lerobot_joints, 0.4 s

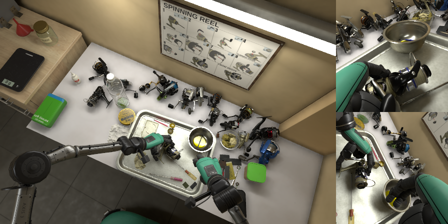R joints 117 63 -103 113 87 -53 16, 526 -165 190, 0 -1 -100, 80 60 -1, 40, tips 15 19 124, 24 74 125, 6 75 126, -10 40 66, -22 39 59. L joints 111 25 -136 86 136 -4 6, 582 6 20, -13 -43 -89, -91 41 -6, 85, tips 16 5 125, 24 -99 126, 6 -92 125, -9 -42 57, -22 -41 52. Torso joints 199. Base. Camera 399 -78 1039, 34 12 -93, 35 -94 0
{"right_j1.pos": 117.0, "right_j2.pos": 62.9, "right_j3.pos": -103.3, "right_j4.pos": 113.4, "right_j5.pos": 87.4, "right_j6.pos": -53.0, "right_j7.pos": 16.2, "right_grip.pos": 42, "right_thumb_x.pos": 15.2, "right_thumb_y.pos": 19.3, "right_thumb_z.pos": 124.3, "right_index_x.pos": 23.8, "right_index_y.pos": 74.3, "right_index_z.pos": 125.4, "right_middle_x.pos": 6.0, "right_middle_y.pos": 74.7, "right_middle_z.pos": 125.7, "right_ring_x.pos": -10.3, "right_ring_y.pos": 40.5, "right_ring_z.pos": 66.3, "right_little_x.pos": -21.5, "right_little_y.pos": 39.0, "right_little_z.pos": 59.4, "left_j1.pos": 111.3, "left_j2.pos": 25.3, "left_j3.pos": -135.8, "left_j4.pos": 86.1, "left_j5.pos": 135.7, "left_j6.pos": -3.7, "left_j7.pos": 6.0, "left_grip.pos": 89, "left_thumb_x.pos": 15.6, "left_thumb_y.pos": 4.6, "left_thumb_z.pos": 124.6, "left_index_x.pos": 23.7, "left_index_y.pos": -99.0, "left_index_z.pos": 125.7, "left_middle_x.pos": 5.8, "left_middle_y.pos": -92.1, "left_middle_z.pos": 125.3, "left_ring_x.pos": -9.3, "left_ring_y.pos": -41.6, "left_ring_z.pos": 56.6, "left_little_x.pos": -21.5, "left_little_y.pos": -40.9, "left_little_z.pos": 52.2, "t1.pos": 198.7, "forward.pos": 0.0, "left.pos": 0.0, "turn_left.pos": 0.0}

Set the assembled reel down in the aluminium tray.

{"right_j1.pos": 117.0, "right_j2.pos": 62.9, "right_j3.pos": -103.3, "right_j4.pos": 113.4, "right_j5.pos": 87.4, "right_j6.pos": -53.0, "right_j7.pos": 16.2, "right_grip.pos": 42, "right_thumb_x.pos": 15.4, "right_thumb_y.pos": 19.1, "right_thumb_z.pos": 124.4, "right_index_x.pos": 23.8, "right_index_y.pos": 74.4, "right_index_z.pos": 125.4, "right_middle_x.pos": 6.0, "right_middle_y.pos": 74.8, "right_middle_z.pos": 125.6, "right_ring_x.pos": -10.3, "right_ring_y.pos": 40.5, "right_ring_z.pos": 66.4, "right_little_x.pos": -20.9, "right_little_y.pos": 39.2, "right_little_z.pos": 58.6, "left_j1.pos": 111.4, "left_j2.pos": 25.3, "left_j3.pos": -135.9, "left_j4.pos": 86.1, "left_j5.pos": 135.7, "left_j6.pos": -3.6, "left_j7.pos": 6.1, "left_grip.pos": 91, "left_thumb_x.pos": 15.4, "left_thumb_y.pos": 5.9, "left_thumb_z.pos": 124.6, "left_index_x.pos": 23.7, "left_index_y.pos": -99.7, "left_index_z.pos": 125.8, "left_middle_x.pos": 5.8, "left_middle_y.pos": -93.0, "left_middle_z.pos": 125.3, "left_ring_x.pos": -9.3, "left_ring_y.pos": -41.6, "left_ring_z.pos": 57.6, "left_little_x.pos": -22.4, "left_little_y.pos": -42.6, "left_little_z.pos": 52.8, "t1.pos": 198.7, "forward.pos": 0.0, "left.pos": 0.0, "turn_left.pos": 0.0}
